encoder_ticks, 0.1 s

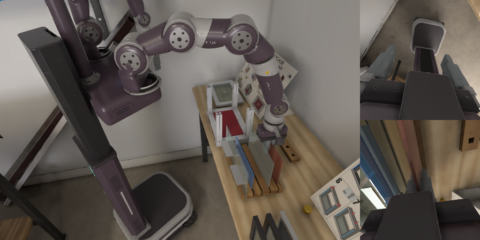R joints 46 71 13 74 0 22 -104, 369 -511 120, 0 0 -100, 84 -54 0, 8. L joints -14 4 37 126 0 13 14, 289 131 323, 0 0 -100, 0 -100 0, 94. Torso joints 865. Base. Camera -227 -806 813, 43 64 -64, 76 -63 -12
2573,2854,2197,2892,2046,2299,870,8,1890,2094,2468,3487,2046,2191,2207,94,865,0,0,2048

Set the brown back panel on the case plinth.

2572,2840,2200,2904,2046,2298,871,0,1891,2094,2469,3487,2047,2190,2206,94,865,0,0,2048
